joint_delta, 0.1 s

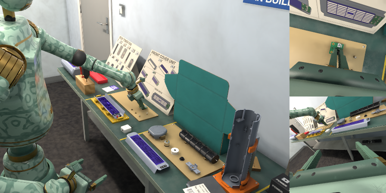R joints -33 33 2 102 -62 47 -116, 295 -255 74, 66 71 -25, 68 -71 -20, 110. L joints 55 28 -68 57 55 -64 -109, 623 289 37, 42 12 -90, 29 -96 1, 7. Torso joints 373. Base. Camera 279 -1115 814, 22 87 -44, 97 -24 2

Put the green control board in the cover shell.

L499499498501492501505497 B500500500
